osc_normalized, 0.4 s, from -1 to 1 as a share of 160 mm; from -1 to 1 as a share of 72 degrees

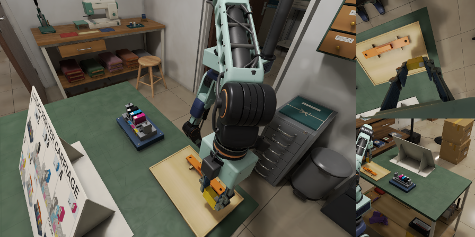R 557 412 96, 2 1 -100, 8 100 1, 44. Base. Camera 771 513 530, -49 -58 -65, -78 62 4

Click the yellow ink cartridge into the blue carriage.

[-0.003, -0.456, 0.337, 0.003, 0.003, -0.292, 0.50, 0.000, 0.000, 0.000]
